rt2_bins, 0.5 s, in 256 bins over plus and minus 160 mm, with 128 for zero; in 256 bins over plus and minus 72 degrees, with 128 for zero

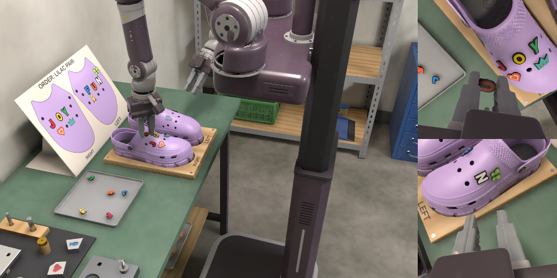R 328 -183 141, 28 65 -70, 94 -34 7, 24. L 363 123 150, 6 -1 -100, -74 -67 -4, 20. Base. Camera -174 1099 903, 26 -77 -58, -95 -31 -1

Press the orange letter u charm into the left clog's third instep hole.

0 128 128 128 128 128 128 190 117 64 127 138 132 95 254 128 128 128
